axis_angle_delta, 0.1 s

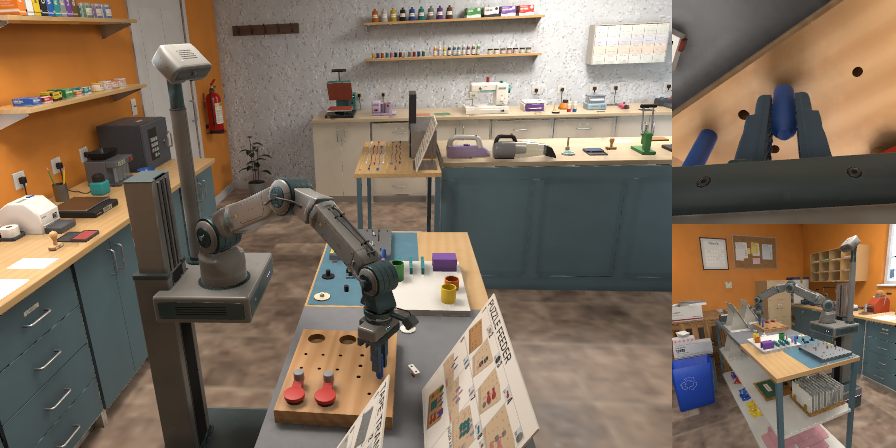R 563 -441 74, -1 0 -100, -52 -86 1, 16. Base. Camera 593 -1512 814, -10 94 -34, 99 9 -4

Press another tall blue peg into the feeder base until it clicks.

position: 0.0 0.0 -0.8; rotation: 0.95 0.25 -0.19 0.1; gripper: 1.0
base: 0.0 0.0 0.0
